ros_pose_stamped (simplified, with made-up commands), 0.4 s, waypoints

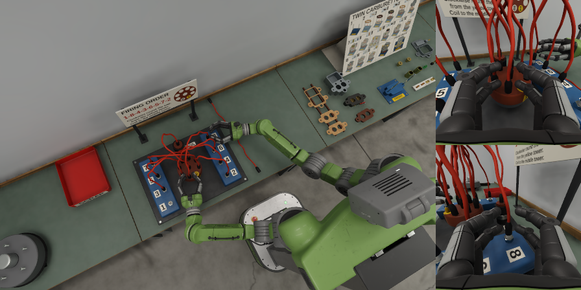R 611 227 136, 34 94 -9, 94 -34 1, 23, tips 19 -19 146, 18 19 146, -18 19 146, -18 -19 147. L 460 421 155, 94 -30 -17, -30 -95 1, 25, tips 18 21 147, 18 -20 147, -18 -20 147, -18 20 147. Base. Camera 189 447 1354, 28 -17 -95, -45 -89 3
right_pose: {position: {x: 0.6110, y: 0.2267, z: 0.1356}, orientation: {x: -0.603, y: -0.423, z: -0.556, w: 0.385}}
right_gripper: {position: 0.0227}
right_thumb: {thumb_x: 0.0186, thumb_y: -0.0195, thumb_z: 0.1463}
right_index: {index_x: 0.0184, index_y: 0.0192, index_z: 0.1464}
right_middle: {middle_x: -0.0184, middle_y: 0.0195, middle_z: 0.1464}
right_ring: {ring_x: -0.0184, ring_y: -0.0194, ring_z: 0.1466}
left_pose: {position: {x: 0.4601, y: 0.4211, z: 0.1553}, orientation: {x: 0.757, y: -0.115, z: 0.636, w: 0.100}}
left_gripper: {position: 0.0250}
left_thumb: {thumb_x: 0.0184, thumb_y: 0.0207, thumb_z: 0.1468}
left_index: {index_x: 0.0184, index_y: -0.0203, index_z: 0.1465}
left_middle: {middle_x: -0.0184, middle_y: -0.0204, middle_z: 0.1469}
left_ring: {ring_x: -0.0184, ring_y: 0.0203, ring_z: 0.1465}
base: {forward: 0.0000, left: 0.0000, turn_left: 0.000}

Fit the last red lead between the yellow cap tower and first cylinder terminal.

right_pose: {position: {x: 0.5716, y: 0.0895, z: 0.1816}, orientation: {x: -0.617, y: -0.416, z: -0.556, w: 0.371}}
right_gripper: {position: 0.0215}
right_thumb: {thumb_x: 0.0186, thumb_y: -0.0186, thumb_z: 0.1465}
right_index: {index_x: 0.0184, index_y: 0.0194, index_z: 0.1463}
right_middle: {middle_x: -0.0184, middle_y: 0.0197, middle_z: 0.1467}
right_ring: {ring_x: -0.0184, ring_y: -0.0194, ring_z: 0.1467}
left_pose: {position: {x: 0.3904, y: 0.4430, z: 0.1850}, orientation: {x: 0.756, y: -0.118, z: 0.635, w: 0.103}}
left_gripper: {position: 0.0225}
left_thumb: {thumb_x: 0.0183, thumb_y: 0.0196, thumb_z: 0.1469}
left_index: {index_x: 0.0184, index_y: -0.0198, index_z: 0.1465}
left_middle: {middle_x: -0.0184, middle_y: -0.0197, middle_z: 0.1471}
left_ring: {ring_x: -0.0184, ring_y: 0.0197, ring_z: 0.1468}
